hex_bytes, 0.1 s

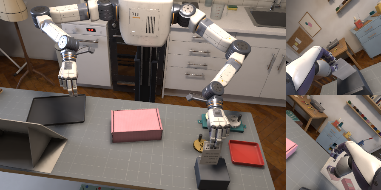R -294 699 863, 3 97 -25, 11 -26 -96, 30, tips 15 24 124, 24 69 126, 6 69 125, -10 40 66, -21 39 59. L 295 753 621, -1 86 -51, 2 51 86, 0, tips 15 -42 124, 23 -54 125, 5 -52 125, -9 -40 61, -21 -40 56. Base. Camera 1802, 2 63 77, 100 -2 0

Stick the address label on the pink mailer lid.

800800800800800800AFB8008008008008008008008008008008008008008008008EF87D7788197F47EAFF48008008008008008008008008008008008008007FF7F4800800800
